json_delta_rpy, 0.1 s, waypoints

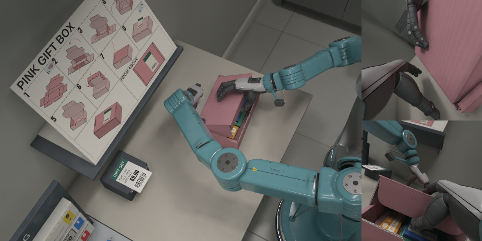R 502 4 103, 27 43 -86, 95 2 30, 69, tips 12 12 124, 23 94 124, 7 99 123. L 633 53 61, 14 1 -99, -6 100 0, 96, tips 15 12 123, 21 -106 124, 4 -107 125. Base. Camera 218 701 1377, 28 -39 -88, -87 -49 -7

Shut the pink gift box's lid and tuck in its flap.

{"right": {"position": {"x": -7.1, "y": 0.4, "z": -11.5}, "rotation": {"roll": -0.5, "pitch": 8.5, "yaw": 0.0}, "grip": 0.84, "thumb": {"thumb_x": 4.0, "thumb_y": -13.0, "thumb_z": 0.0}, "index": {"index_x": -2.0, "index_y": 5.0, "index_z": 1.0}, "middle": {"middle_x": -3.0, "middle_y": 2.0, "middle_z": 2.0}}, "left": {"position": {"x": 0.1, "y": 0.1, "z": -0.3}, "rotation": {"roll": 0.1, "pitch": -0.1, "yaw": -0.1}, "thumb": {"thumb_x": -0.2, "thumb_y": -0.1, "thumb_z": 0.0}, "index": {"index_x": -0.1, "index_y": -0.2, "index_z": 0.0}, "middle": {"middle_x": 0.1, "middle_y": -0.1, "middle_z": -0.3}}, "base": {"forward": -0.6, "left": 0.4, "turn_left": 0.0}}
